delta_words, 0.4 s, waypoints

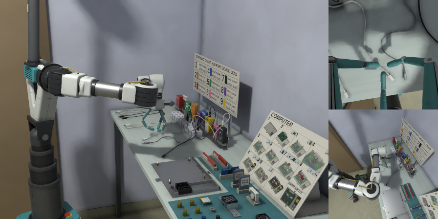R -32 773 1941, 0 100 0, -42 0 -91, 23, tips 0 -18 168, 16 9 168, -16 9 168. Base. Camera 796, 0 31 95, 100 -1 0

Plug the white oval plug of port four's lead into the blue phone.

R left 48 down 31 near 18 ccw 7t500499500i500501500m500500500 B500500500
